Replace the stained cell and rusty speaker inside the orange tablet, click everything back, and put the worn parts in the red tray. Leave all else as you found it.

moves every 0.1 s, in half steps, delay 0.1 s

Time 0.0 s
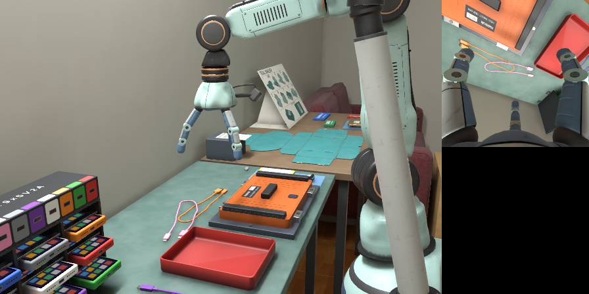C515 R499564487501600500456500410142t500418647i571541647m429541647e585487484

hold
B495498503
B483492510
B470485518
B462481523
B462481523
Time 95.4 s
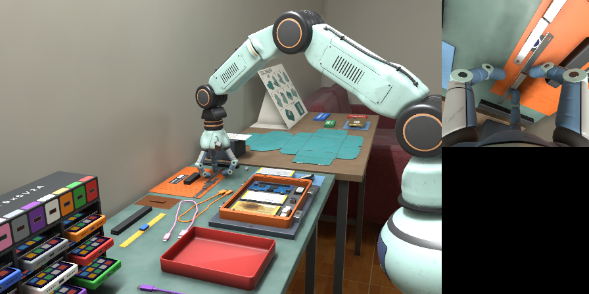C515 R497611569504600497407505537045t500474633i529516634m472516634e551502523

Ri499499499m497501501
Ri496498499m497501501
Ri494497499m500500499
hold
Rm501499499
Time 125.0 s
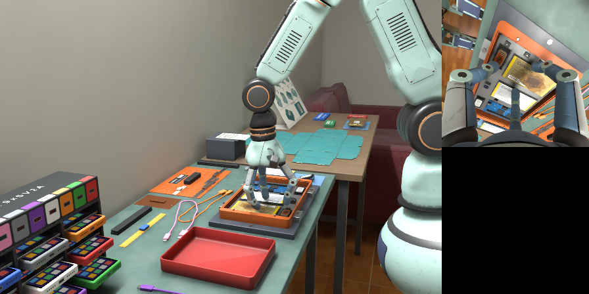C515 R530600489510599496408511538063t500460647i534520646m466520647e575467485

R498516501
R500510500
hold
hold
Rt500506500i495497500m505497500
Rt500504499i495498499m505497499
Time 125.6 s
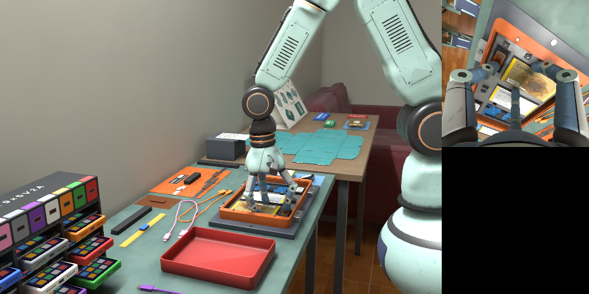C515 R530602489510599496408511538061t500461647i533519646m467519647e573468486

Rt500514496i484491495m517490494
Rt500511497i486492496m515492496
R500502500i486493496m515492496
Rt500503499i485493495m516493495
Rt500503499i484493495m517493494
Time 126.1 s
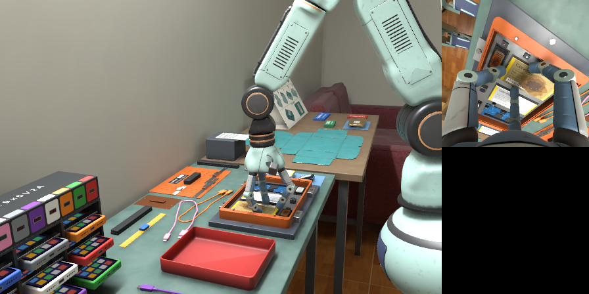C515 R530602489510599497408511538047t500475643i531515646m469515646e573468486

Rt500503499i483493494m518492494
Rt500503499i482492494m519492493
Rt500503499i481492493m520491493
Ri480491492m521491492
Rt500502499i479491492m522490491
Rt500502499i477490491m523490491
Rt500503499i476490491m525490490
Rt500503499i475490490m526489490
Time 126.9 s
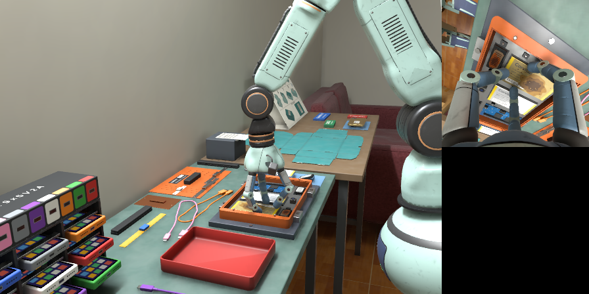C515 R529602489510599497408510538042t500481641i530514646m469514646e573468486

Rt500503499i475489489m527489489
Ri474489488m528488488
Rt500502499i472488488m529488487
Rt500502499i471488487m529488487
Rt500503499i470488486m530487486
Ri470487486m532487485
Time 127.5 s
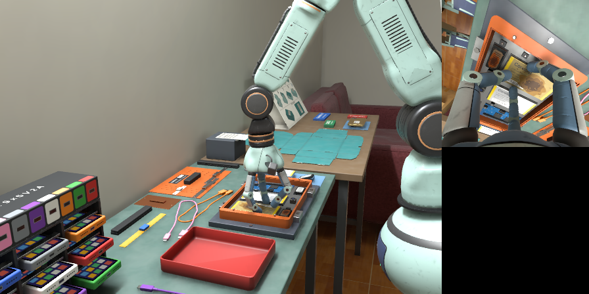C515 R529602490510599497408510538038t500485639i530513646m469513646e573468486

Rt500502499i469487485m533486484
Rt500502499i468486484m533486483
Rt500502499i467486483m534486483
Rt500502499i466486483m535485482
Rt500502499i465486482m536485481
Rt500502499i464485481m537485480
Rt500502499i464485480m538485479
Rt500502499i463484479m539484478
Rt500502498i462484477m540484477
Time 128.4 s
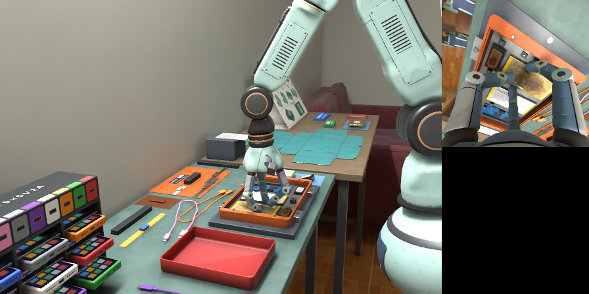C515 R528602490509600497408510538033t500492636i530511646m469511646e573468486

Rt500501499i462485478m539484478
Rt500499501i464486480m537485480
R511502495t500498502i465486481m536486481
R509502496t500498502i466487482
R508502497t500498501m535487482
R506502498i467488483
R503502498m534488483
R502502499t500499500i468489484
R500502500500500500500m533489484
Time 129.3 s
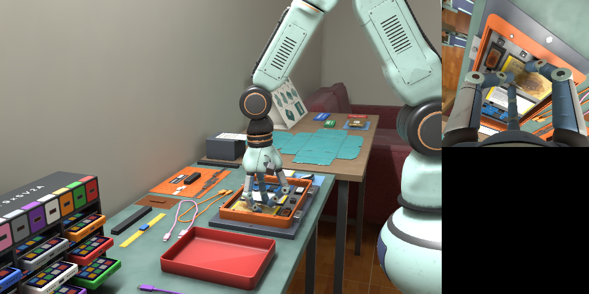C515 R528602490510599497408510538034t500489638i530509645m468509646e572469486

R503504498502500506500t500498501i469491486m533490485
R506504498505500514500m532491485
R508504497507500517500
R508506497507500517500t500499501i471493487m530493487
R503506498505500511500t500509494i459487475m542487474
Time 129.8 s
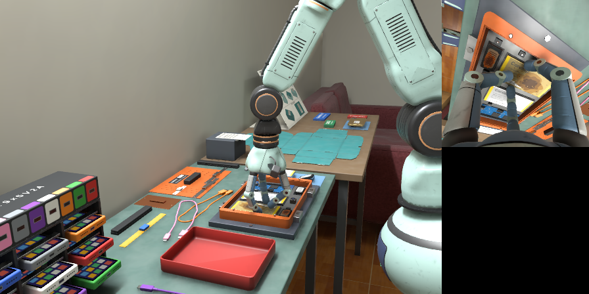C515 R528603490496600502407496538035t500487639i530507645m469507645e577467485

R502504499t500515490i454484467m548484466
Ri453484466m549484465
R504504499t500505498
R504504499t500498502
Rt500497503
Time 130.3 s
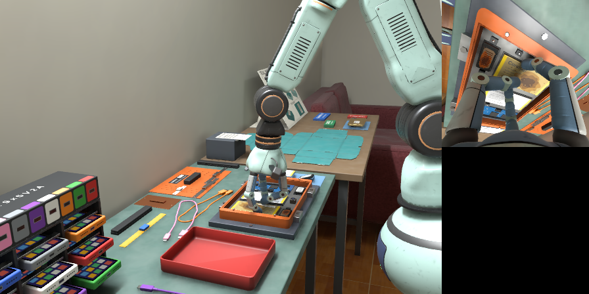C515 R527603490495600503408494538026t500500632i530502644m468502644e577467485

R506504498t500498501
R504504499t500499501i454490468m548489467
Rt500495503i458492475m544492474
R506502498t500481513i488507503m513507503
R506500498i487508503m515508503
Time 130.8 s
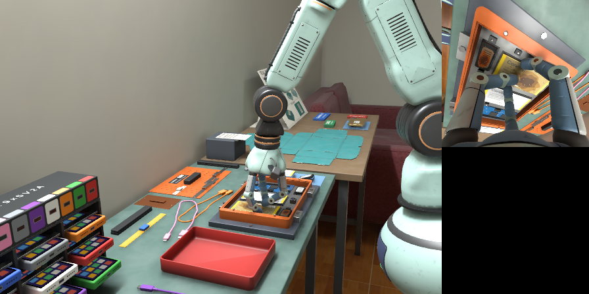C515 R527603491495600503408494538031t500491639i530501645m469501645e577467485

R503496498499500498500i485509502m517508502
R500498500t500498501i482507497m519507497
R496498501t500513494i469495486m532495486
R496496501t500520489i462490479m539490478
R496494501t500494503i488503498m513503497
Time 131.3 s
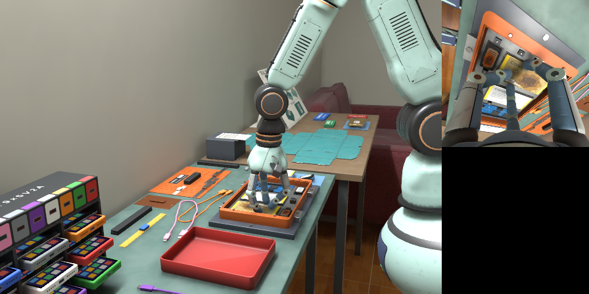C515 R527602490496600502407496538027t500496638i529504648m470504648e578466485

R498490501i486504497m515505497
R498488501i485505497m517506496
Ri483504496m519504495
R500496500i496502499m504502499
R500496500i502501501m498501501
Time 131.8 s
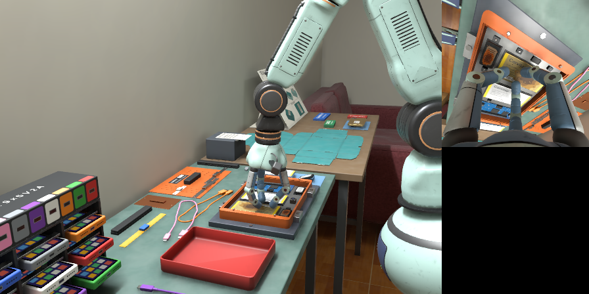C515 R527600490496600502407495538022t500479647i515510645m486510645e579466485

Rm496500502
hold
R500500500t500494500i506503501m493503501
R500504500t500482500i516509500m484509500
R500508500t500482500i516509500m484509500
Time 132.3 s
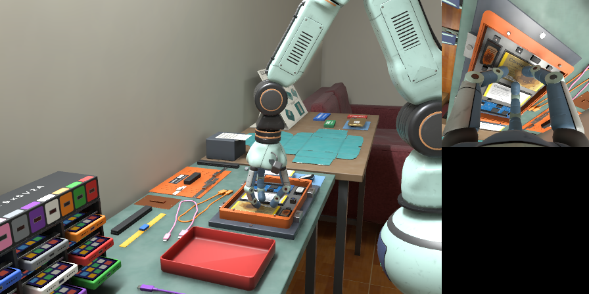C515 R527600490496600502407495538039t500472647i523514647m477514647e579466484

R500508500
R500506500499500498500
R502502499496500491500
R504498499494500485500
R502496499494500485500
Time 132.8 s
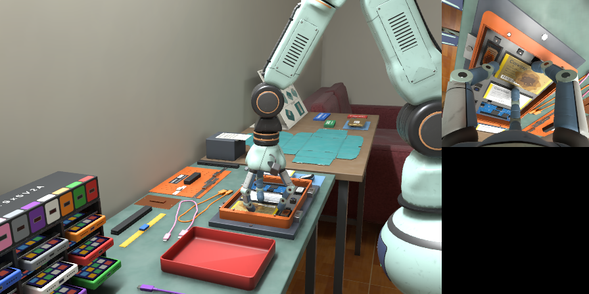C515 R528601490502600500407502538064t500460647i534520647m466520647e576467485

R500496500495500489500
R500494500
R500490500498500497500
R502486499
R500486500
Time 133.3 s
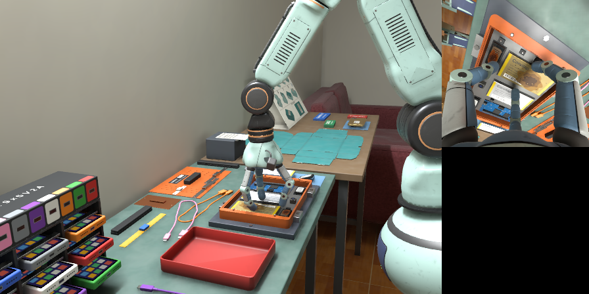C515 R528598490508600497408508537064t500460647i534520647m466520647e576467485

R500490500
hold
hold
hold
R508500497501500497500t500501500
R514500493499500496500
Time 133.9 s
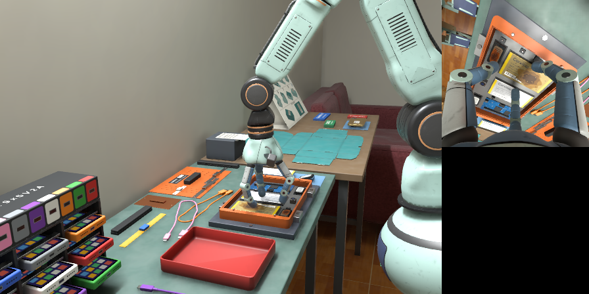C515 R529597490509600497408510538064t500460647i534520647m466520647e577467485

R511500495
R503500498499500498500
R500500500
hold
hold
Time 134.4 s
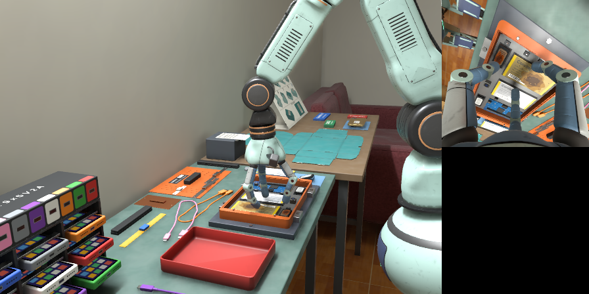C515 R530597489510599496408511538063t500461647i534520647m466520647e577466485

hold
hold
R502500499
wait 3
R501512502
R501522502
R500524500
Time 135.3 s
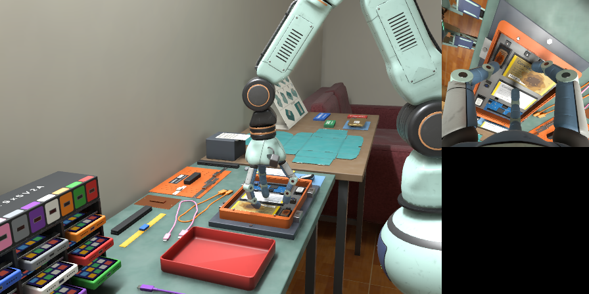C515 R530599489510599496408511538063t500461647i534520647m466520647e575467485

R497518499
R500510500
hold
hold
Rt500506500i495497500m505497500
